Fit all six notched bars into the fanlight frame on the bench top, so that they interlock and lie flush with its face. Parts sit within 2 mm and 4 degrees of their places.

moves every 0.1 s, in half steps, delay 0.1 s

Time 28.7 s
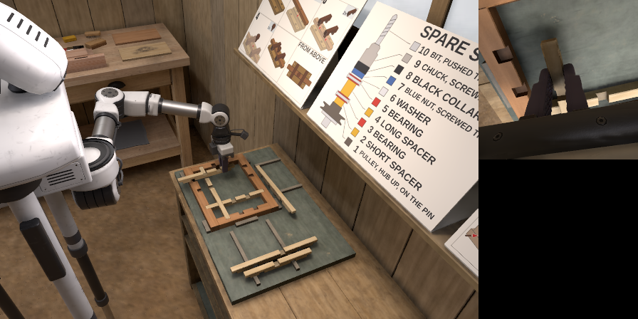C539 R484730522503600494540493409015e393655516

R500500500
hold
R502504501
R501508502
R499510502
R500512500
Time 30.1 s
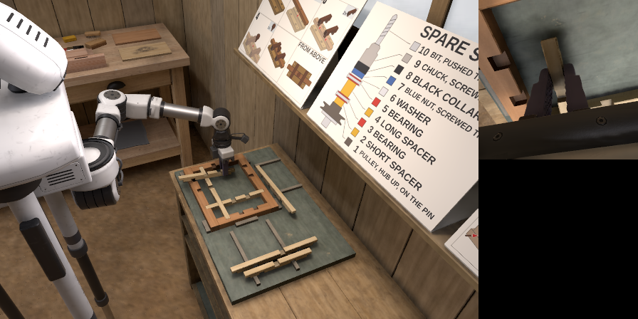C539 R484734522502600493540493409016e394657516

R496504509
R496504509
R497502505502500501500
R497504503506502502500
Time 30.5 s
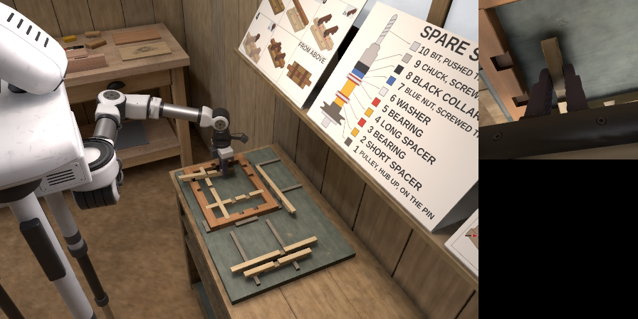C539 R484734523503600494541493409016e393657516

R498506501507502504500
R500508500509502504500
R501508498508502502500
R501508498
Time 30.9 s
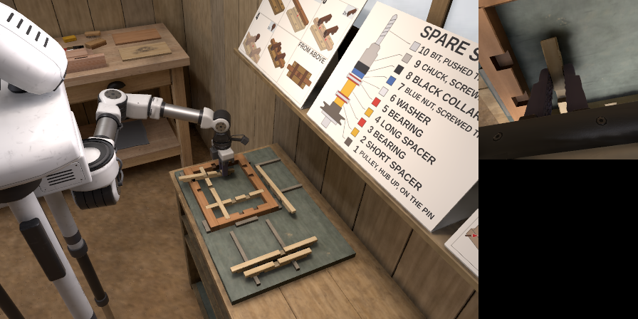C539 R484736523501600499540499408016e395656517

R501504498502500501500
hold
hold
hold
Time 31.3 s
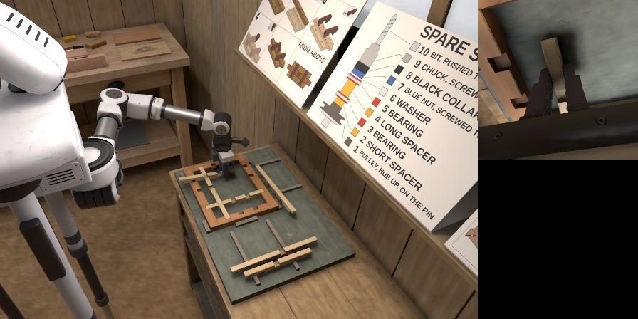C539 R483736523500600501540501408015e395656517

R500502500500500500511
hold
hold
hold
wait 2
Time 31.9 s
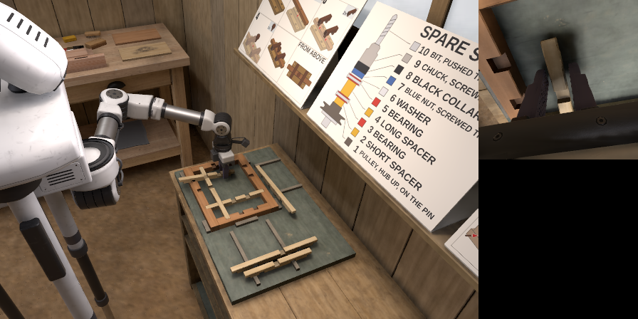C539 R484737523500600501540501408027e395656517

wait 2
R500480500
R501458498500500500495
R504440493
R508436484
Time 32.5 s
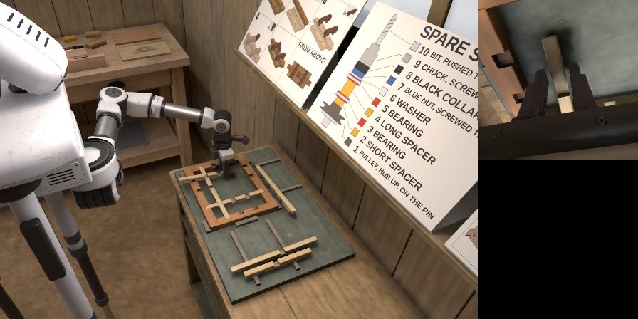C539 R484731522500600501540501408027e395652516

R517454459
R530476433
R540490409
R548496395
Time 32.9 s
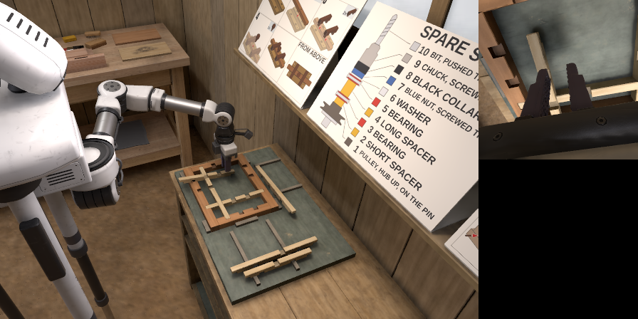C539 R488722512500600501540501408022e400648516

R551500385
R551502383498498499500
R551500385
R551500385
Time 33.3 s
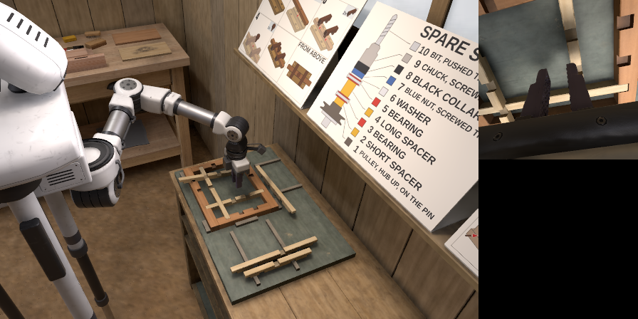C539 R499722487500600501541500409022e417647515

R551500385
R551500385
R551500385
R551500383
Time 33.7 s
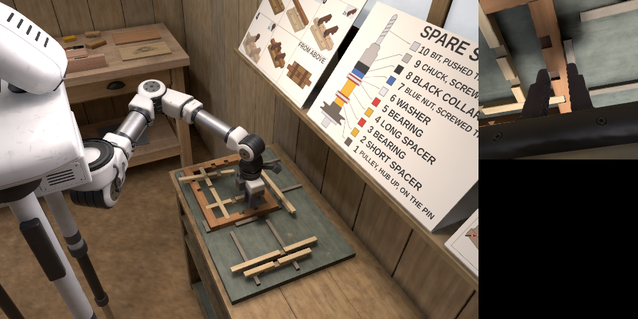C539 R510722463500600500541500409022e437647510

R551500385
R550500387
R546500396
R540502411
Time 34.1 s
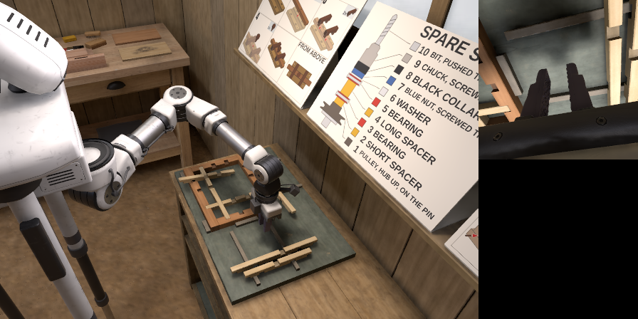C539 R520722438500600500540500409022e458648499

R529500437
R518500463
R508500484
hold
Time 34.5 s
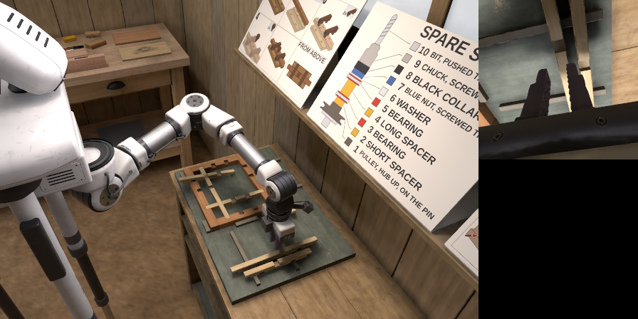C539 R526722426500600500541500409022e466648493

hold
hold
R498516499
R499534498498500501500
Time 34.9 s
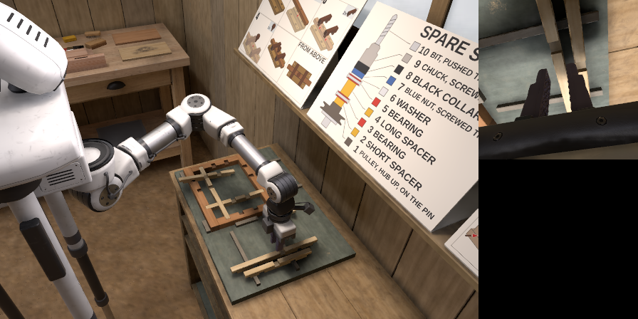C539 R526723426500600500541500409022e466649493

R499546498
R500550500
R500538500
R498524499
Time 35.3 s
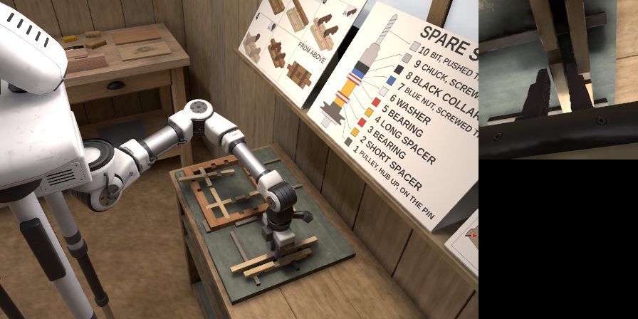C539 R525733426499600499541499409022e467654493

R500510500
hold
hold
R500500500500500500478
hold
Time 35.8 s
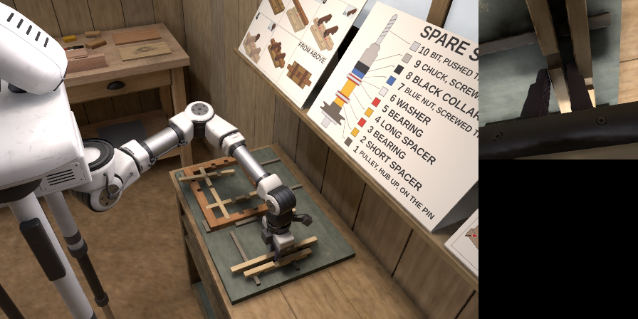C539 R525734426500600499541499409022e467655493

hold
hold
hold
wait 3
R500484500
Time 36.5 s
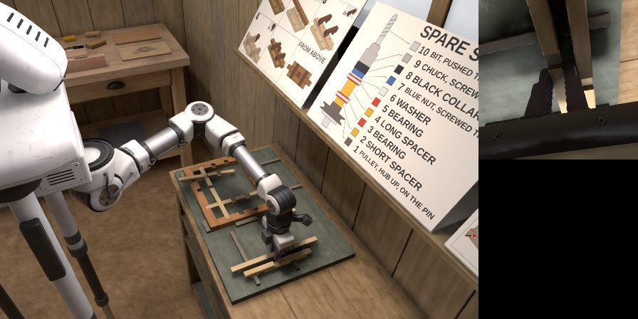C539 R525734426500600499541499409016e467655493

R500466500
R499452502
R498450506502498501500
R493462519502488501500
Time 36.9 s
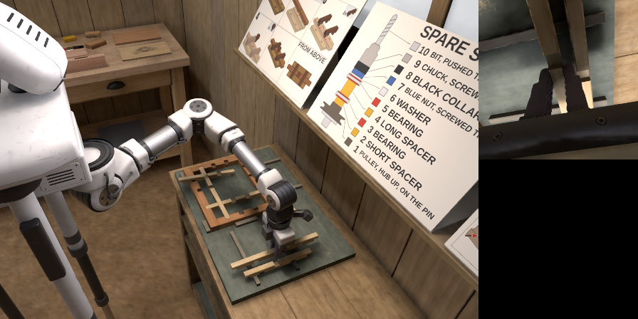C539 R525727426500600499541499409016e466650493

R486480538502478501500
R478492567502464501500
R470496589501450502500
R464500606501442502500
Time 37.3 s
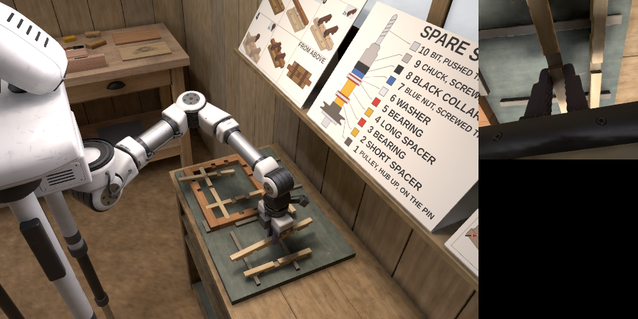C539 R522723437499600500558501419016e457647500

R460500613503438503500
R459500615503436503500
R459500615501434502500
R459502615501434502500
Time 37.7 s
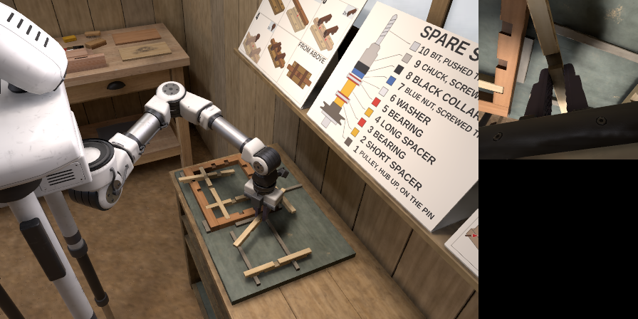C539 R514723461497600501589503454016e439644509

R459500615501436502500
R459500615501436502500
R460500613501436502500
R463502608501440504500
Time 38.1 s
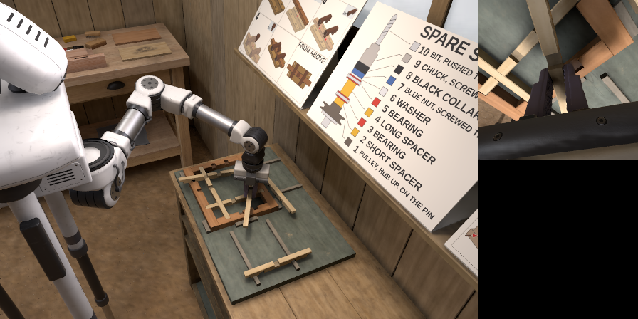C539 R505723485495600499600505500016e422643514

R466506597501446504500
R472518573499458502500
R482530551500472500500
R491530527502486501500
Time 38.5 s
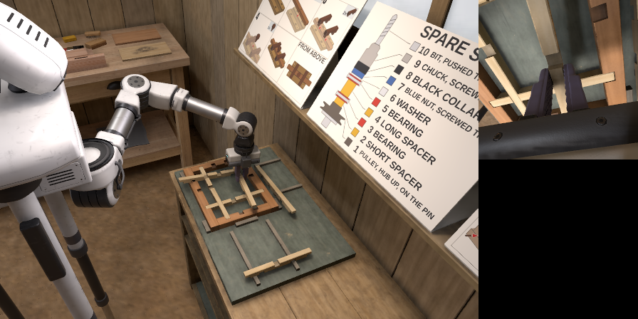C539 R499725504494600497593507536016e415645515

R497522510502494501500
R500512500
hold
R500500500
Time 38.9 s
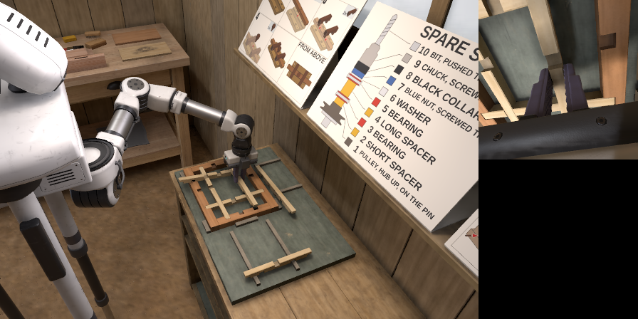C539 R498730506494600498591507540016e415646515

hold
R500500500
R500504500
R502508501
R502510501
R500510500
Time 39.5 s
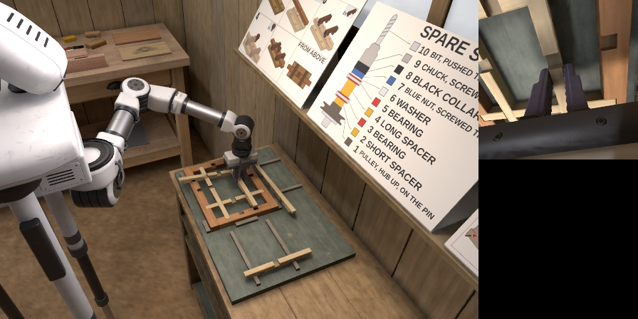C539 R498731506494600498592507540016e415647516

R500510500
R500512500
R500512500498500499500
R500512500
